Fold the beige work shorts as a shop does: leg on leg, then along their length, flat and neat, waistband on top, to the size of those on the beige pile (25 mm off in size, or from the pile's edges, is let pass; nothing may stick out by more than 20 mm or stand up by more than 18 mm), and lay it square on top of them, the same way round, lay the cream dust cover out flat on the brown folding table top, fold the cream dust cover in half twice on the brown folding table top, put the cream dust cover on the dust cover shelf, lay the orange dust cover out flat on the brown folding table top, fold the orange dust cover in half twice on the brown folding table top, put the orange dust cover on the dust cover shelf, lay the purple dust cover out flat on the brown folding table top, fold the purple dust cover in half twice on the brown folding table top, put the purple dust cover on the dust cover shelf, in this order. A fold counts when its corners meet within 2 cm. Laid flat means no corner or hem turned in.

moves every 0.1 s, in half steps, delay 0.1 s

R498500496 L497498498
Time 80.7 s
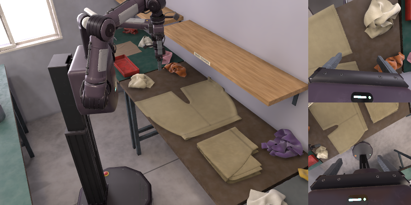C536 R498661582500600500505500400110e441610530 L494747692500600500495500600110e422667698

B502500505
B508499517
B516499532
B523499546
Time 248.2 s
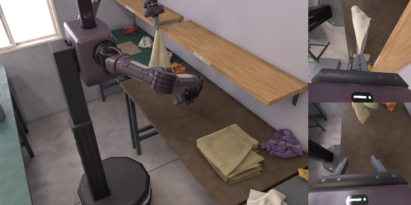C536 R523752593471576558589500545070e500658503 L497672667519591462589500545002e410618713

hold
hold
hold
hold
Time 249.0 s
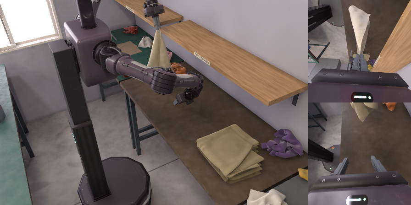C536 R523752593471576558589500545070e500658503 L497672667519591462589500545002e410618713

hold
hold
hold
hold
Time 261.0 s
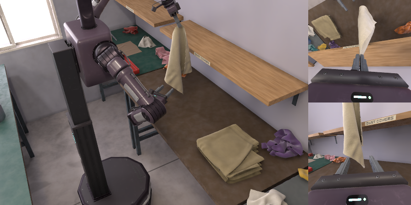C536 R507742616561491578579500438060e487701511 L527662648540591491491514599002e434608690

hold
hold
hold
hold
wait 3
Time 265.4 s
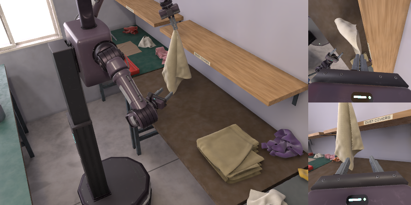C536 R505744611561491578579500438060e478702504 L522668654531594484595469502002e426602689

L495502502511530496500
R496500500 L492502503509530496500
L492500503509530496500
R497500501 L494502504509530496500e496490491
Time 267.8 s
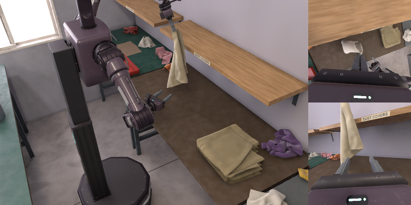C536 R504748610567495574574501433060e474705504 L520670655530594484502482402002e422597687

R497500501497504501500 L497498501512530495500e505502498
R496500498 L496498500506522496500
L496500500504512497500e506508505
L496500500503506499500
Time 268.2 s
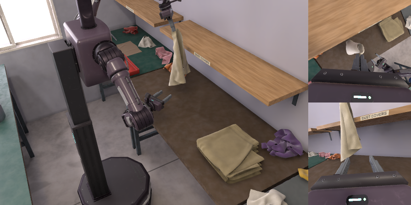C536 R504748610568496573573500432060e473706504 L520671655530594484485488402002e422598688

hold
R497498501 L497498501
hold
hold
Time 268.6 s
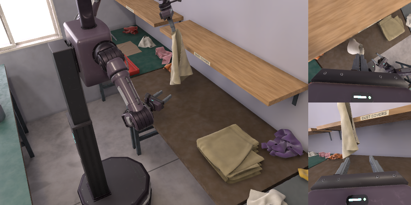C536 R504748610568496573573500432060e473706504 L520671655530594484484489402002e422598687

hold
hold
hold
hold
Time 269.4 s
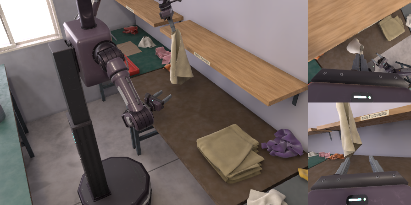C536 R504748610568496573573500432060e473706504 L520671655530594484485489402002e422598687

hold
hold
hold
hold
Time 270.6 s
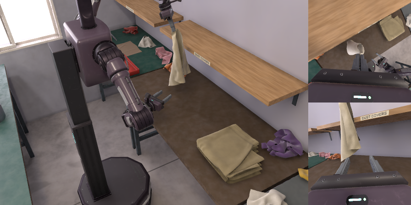C536 R504748610568496573573500432060e473706504 L520671655530594484485489402002e422598687

hold
hold
hold
hold
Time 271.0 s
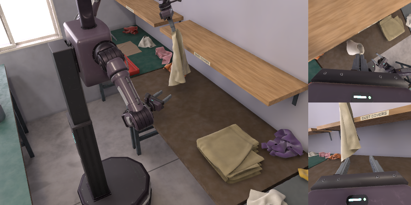C536 R504748610568496573573500432060e473706504 L520671655530594484485489402002e422598687

hold
hold
hold
hold
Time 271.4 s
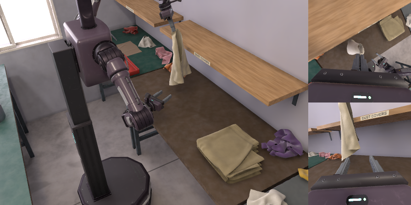C536 R504748610568496573573500432060e473706504 L520671655530594484485489402002e422598687

hold
hold
hold
hold
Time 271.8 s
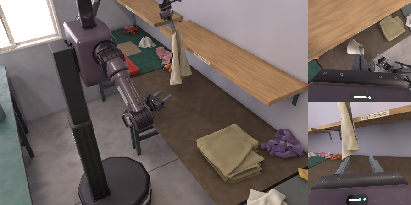C536 R504748610568496573573500432060e473706504 L520671655530594484485489402002e422598687

hold
hold
hold
hold
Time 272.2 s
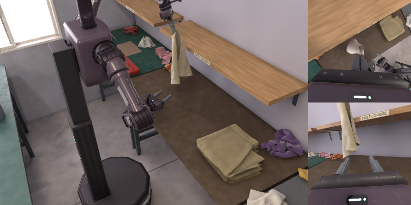C536 R504748610568496573573500432060e473706504 L520671655530594484485489402002e422598687

hold
hold
hold
hold
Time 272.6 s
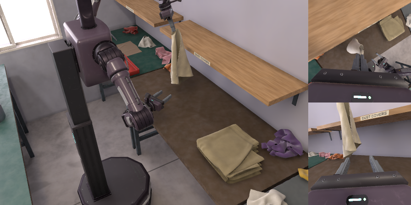C536 R504748610568496573573500432060e473706504 L520671655530594484485489402002e422598687

hold
hold
R499484506500502500500
R500468513500504500493
R501452521497504501500
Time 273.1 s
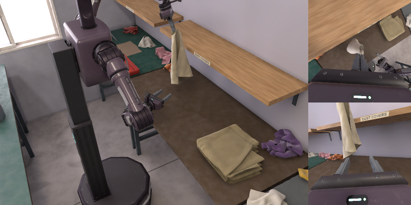C536 R504745611569496572572500431060e474706504 L520671655530594484485489402002e422598687

R502440528497504501489
R505434530499504502500
R509434531499504502496
R511436530497504501500
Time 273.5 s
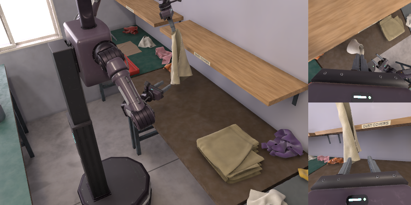C536 R506731618572499570570500428045e476705504 L520671655530594484485489402002e422598687

R511436530499504502496
R512434529500506500500e518506522
R512434529500506500496e519508525
R516436531500504500500e516512526
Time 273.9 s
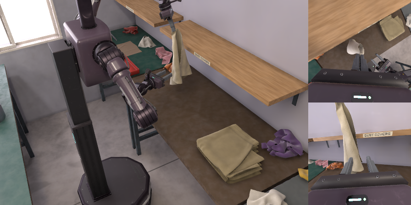C536 R509717624574500567567500426037e479706509 L520671655530594484485489402002e422598687

R518438531500504500500e516514531
R519440532500504500500
R522440531500504500493
R524442532500504500500
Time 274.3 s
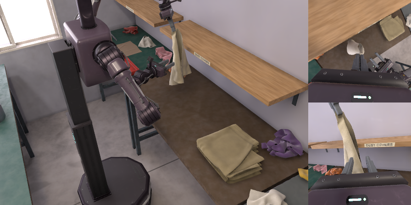C536 R514704631576500565565500424030e482709516 L520671655530594484485489402002e422598687

R524444532500504500500
R519458525
R511474514500502500500
R503488504
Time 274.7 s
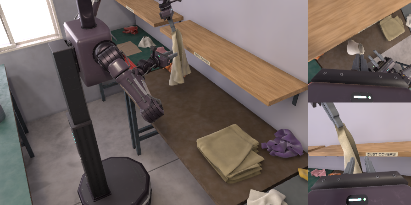C536 R519695637578500563563500422030e485711523 L520671656530594484485489402002e422598687

hold
hold
hold
hold
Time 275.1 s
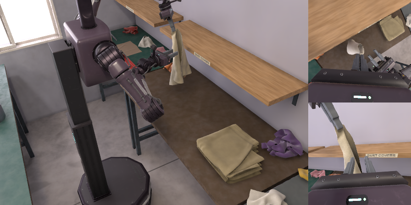C536 R519694637578500563563500422030e485711524 L520671655530594484484489402002e422598687

R498500499
hold
hold
hold
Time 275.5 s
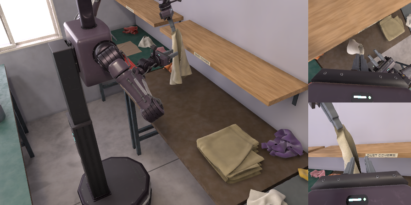C536 R519695637578500563563500422030e485711523 L520671655530594484485489402002e422598687

hold
hold
hold
hold
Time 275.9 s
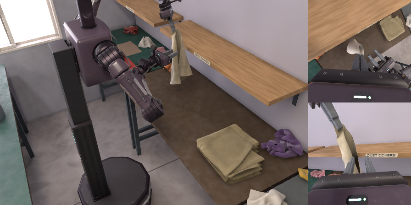C536 R519695637578500563563500422030e485711523 L520671655530594484485489402002e422598687

hold
hold
hold
hold
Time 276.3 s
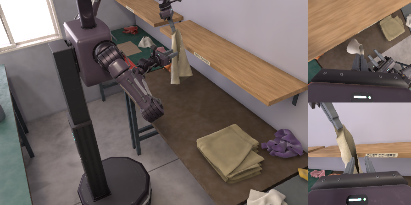C536 R519695637578500563563500422030e485711523 L520671655530594484485489402002e422598687

hold
hold
hold
hold
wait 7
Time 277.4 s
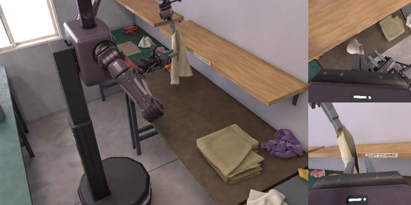C536 R519695637578500563563500422030e485711523 L520671655530594484485489402002e422598687

hold
hold
hold
hold
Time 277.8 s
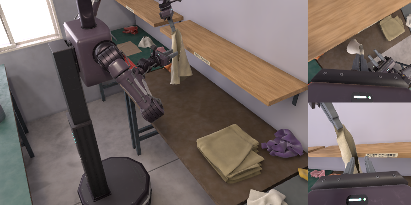C536 R519695637578500563563500422030e485711523 L520671655530594484485489402002e422598687

hold
hold
hold
hold
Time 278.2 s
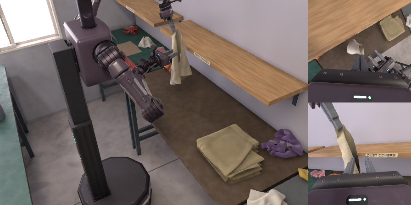C536 R519695637578500563563500422030e485711523 L520671655530594484485489402002e422598687

R503498504
R509498509
R514496516
R520494519e520492514
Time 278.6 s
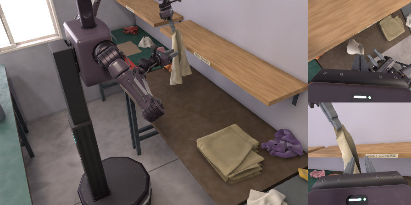C536 R521695638578500563563500422030e486711525 L520671655530594484485489402002e422598687

R521496520
R520496519
R520496519
R520498519
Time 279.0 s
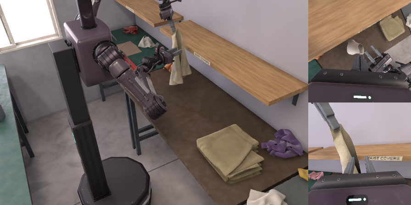C536 R527694643578500563563500422030e489710528 L520671655530594484485489402002e422598687

R521498520
R522498518
R519498516
R512498515500500500490
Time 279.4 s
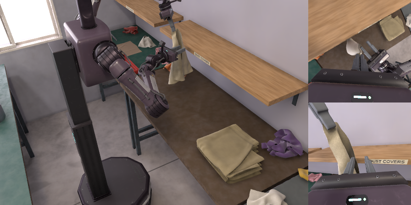C536 R532694647578500563563500422030e491709530 L520671655530594484485489402002e422598687

R504500511
R497502505500500500481
R494504504
R495504502
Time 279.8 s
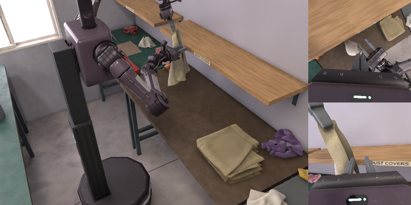C536 R533694649578500563563501422029e491710532 L520671655530594484485489402002e422598687

R495502502
R496502500
hold
hold
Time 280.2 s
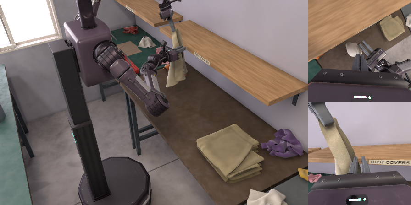C536 R533695649578500563563501422011e491710532 L520671655530594484485489402002e422598687

hold
hold
hold
R497496501
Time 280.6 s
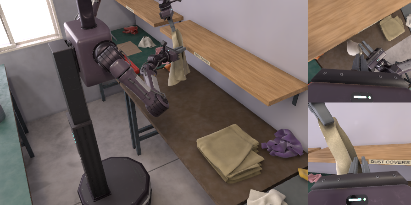C536 R533695649578500563563501422011e491710532 L520671655530594484485489402002e422598687

hold
hold
hold
hold
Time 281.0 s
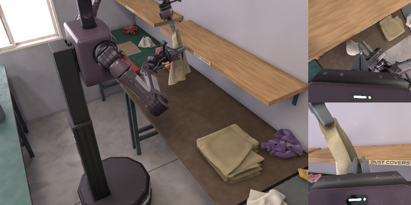C536 R533695650578500563563500422011e491710533 L520671655530594484485489402002e422598687

hold
hold
hold
hold
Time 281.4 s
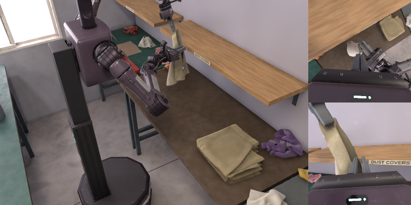C536 R533695650578500563563501422011e491710533 L520671655530594484484489402002e422598687

hold
hold
hold
hold
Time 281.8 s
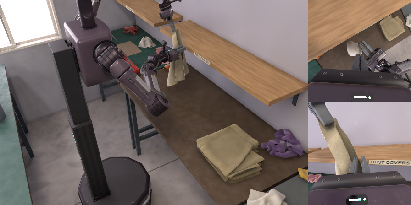C536 R533695650578500563563501422011e491710533 L520671655530594484485489402002e422598687

hold
hold
hold
hold
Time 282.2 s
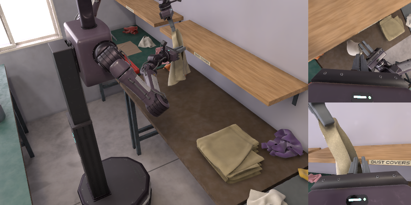C536 R533695650578500563563501422011e491710533 L520671655530594484485489402002e422598687

hold
hold
hold
hold
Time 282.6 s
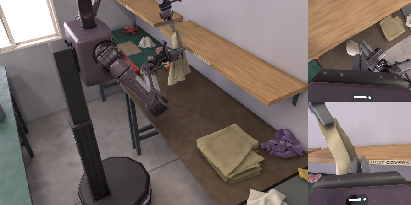C536 R533695650578500563563501422011e491710533 L520671655530594484485489402002e422598687

hold
hold
hold
hold
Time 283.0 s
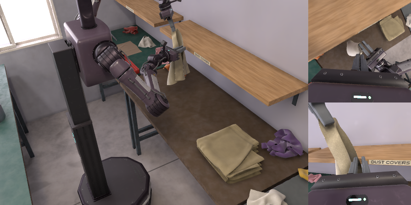C536 R533695650578500563563501422011e491710533 L520671655530594484485489402002e422598687

hold
hold
R488498489e503494490
R475498478501498498510 L497498501500502500500
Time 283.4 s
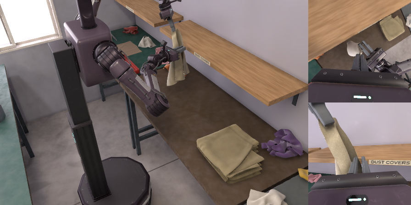C536 R533695649578500563563501422011e491710532 L520671655530594484485489402002e422598687

R464498466501494498500 L496498500501506498500
R456498458500490500519 L496498498499508497500
R457496451500486500500 L496498498500512496500
R465492451501480498500 L496498498500516496500
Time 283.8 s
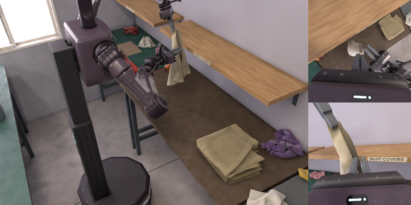C536 R525695641574500567567501426014e489705519 L520670656530594483480489403002e421598689

R476490454501474498500 L496500498500524496500
R486488461500470500505 L498500499499530493500
R491486469500466500500 L497500501499532493500
R494486477498466499505 L495502502499532493500
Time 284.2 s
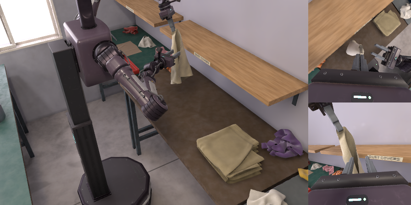C536 R521693632562499579579500438035e488690503 L519671655531593478464490407002e421599690

R497486480498468499500 L495502502497532492500
R497484483500466500500 L495500502496532494500
R496484489500466500500 L496500503496532494500
R497484492500468500500 L496500500497532492500
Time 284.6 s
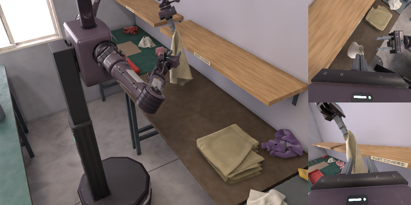C536 R520689627537500593593500463040e484668490 L519671655528590468439491421002e420601693

R499484497500468500500 L496500500496530491500e507518517
R499482502500466500500 L496498500496530491500e511524522
R502482505498466499500 L496500503496530491500
R504482509499466497500 L496500500495528493500
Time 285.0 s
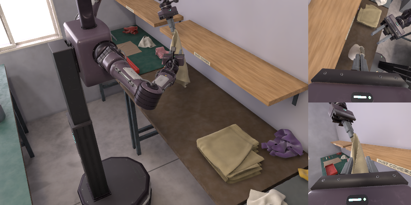C536 R521686627512500599599500488040e485665490 L519671655525588459421494439002e421604697

R507482513501466498500 L496500500495528493500
R508480515500468500500 L494500499496530491500
R510480521500468500500 L494500499494530490500
R509482522500468500500 L495498502493526492500
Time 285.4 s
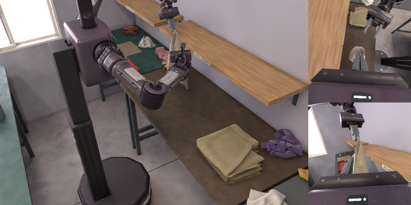C536 R523682630487500599599500513040e491671496 L519672655520585451409497458002e422606698

R506484519500476500500 L495498502496520494500
R504488513500486500500 L496500500497512496500
R499494506 L495498497498506499500
L494498499
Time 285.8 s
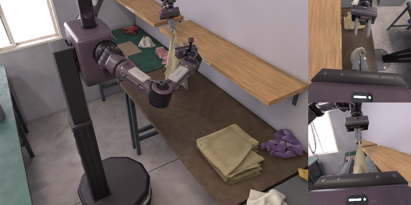C536 R525680633471499596596500529040e496673502 L519672655517582446404500470002e422607699

hold
hold
hold
hold
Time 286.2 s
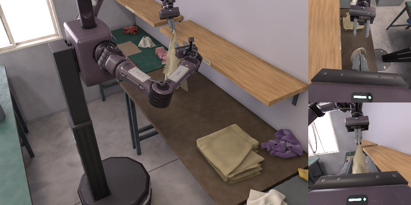C536 R525680633471499596596500529040e496673502 L518672655516582445404500471002e423607699

hold
R496498503 L497500501
hold
hold
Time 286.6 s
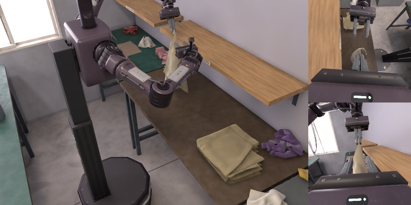C536 R525680634472499596596500528040e496673502 L519672655516582445404500471002e423607699

hold
hold
hold
hold
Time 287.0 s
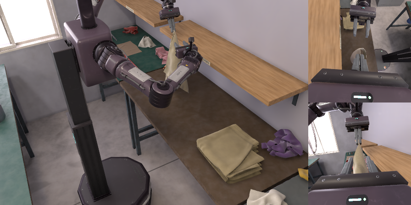C536 R525680634472499596596500528040e496673502 L519672655516582445404500471002e423607699

hold
hold
hold
hold
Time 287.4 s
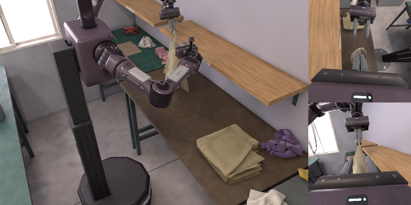C536 R525680634472499596596500528040e496673502 L519672655516582445404500471002e423607699

hold
hold
hold
hold
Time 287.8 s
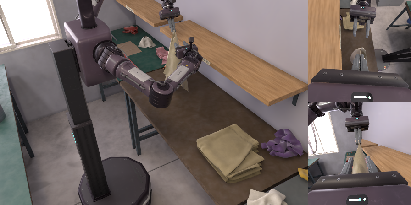C536 R525680634472499596596500528040e496673502 L519672655516582445404500471002e423607699

hold
hold
hold
hold
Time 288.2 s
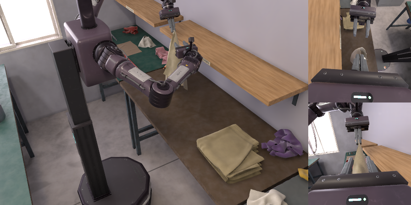C536 R525680634472499596596500528040e496673502 L519672655516582445404500471002e423607699

hold
hold
hold
hold
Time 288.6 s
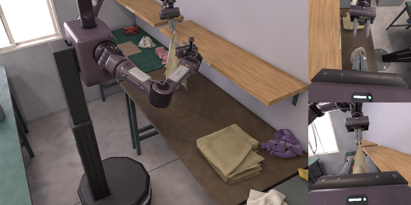C536 R525680634472499596596500528040e496673502 L519672655516582445404500471002e423607699

hold
hold
hold
hold
